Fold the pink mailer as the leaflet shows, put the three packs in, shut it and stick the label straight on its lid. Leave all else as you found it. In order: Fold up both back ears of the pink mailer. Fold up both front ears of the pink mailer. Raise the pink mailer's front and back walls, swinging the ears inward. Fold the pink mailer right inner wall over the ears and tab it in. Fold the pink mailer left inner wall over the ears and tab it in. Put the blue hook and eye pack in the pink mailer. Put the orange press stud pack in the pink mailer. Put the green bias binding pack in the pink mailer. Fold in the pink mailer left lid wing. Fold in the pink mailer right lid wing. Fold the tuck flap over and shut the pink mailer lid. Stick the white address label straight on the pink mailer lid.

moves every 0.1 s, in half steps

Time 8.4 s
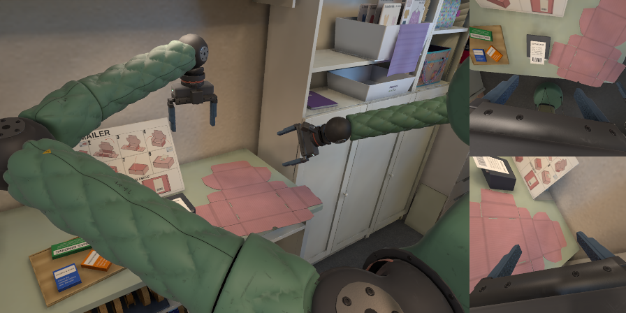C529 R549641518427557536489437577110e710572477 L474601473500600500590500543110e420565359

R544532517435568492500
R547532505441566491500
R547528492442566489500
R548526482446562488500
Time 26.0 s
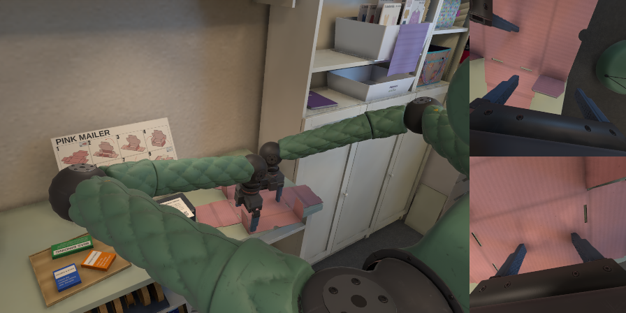C529 R539695508500600500593500537090e655591492 L517684472495599514539515409110e430598382

hold
hold
hold
R502514498 L493500513500498500500
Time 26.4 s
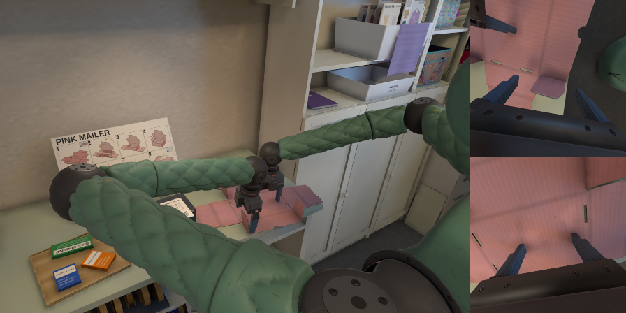C529 R539695508500600500593500537090e655591492 L517685472494599514537516408110e430598382

R502522498 L487498528
L486480532
L488462534
L485454540
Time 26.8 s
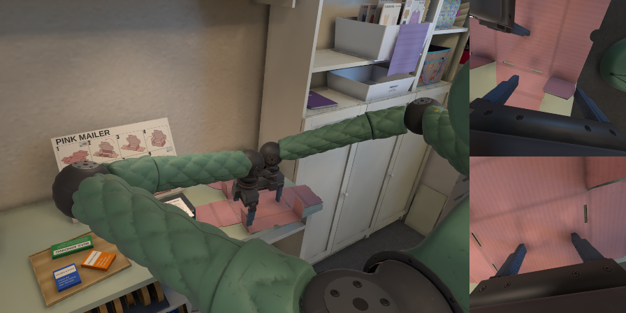C529 R539695508500600500593500537090e655592492 L514681479494599514537515408110e431597384

L479460547e512486517
L476472555502498500500e517490522
L475482561e517496522
R502522498 L475498559e519508524
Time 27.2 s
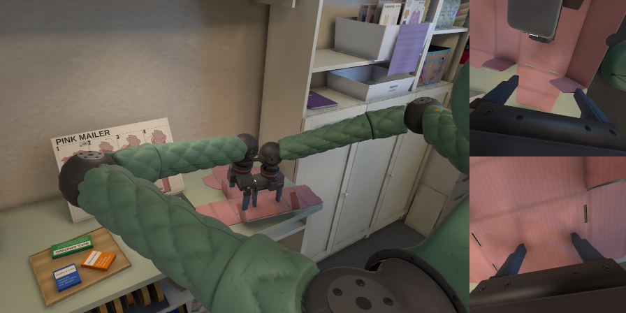C529 R539695508500600500593500537090e655591492 L510674490495599513538514409110e434594387

L477508557e521514526
L479516547e519518522
L482520536e519520522
L487516526e514514516
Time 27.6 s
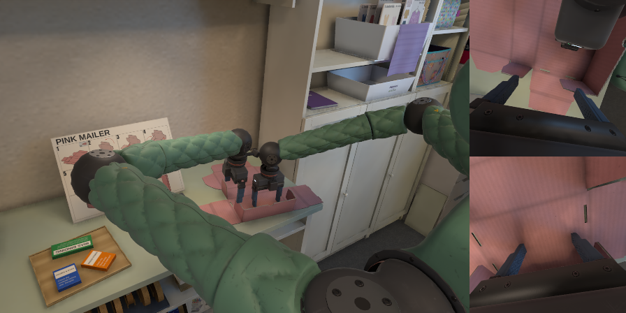C529 R539695508500600500593500537090e655591492 L506676500495599513538514409110e437595392

L490510519
L487494526502500500500
L483478540498500498500
L476480553485500496500
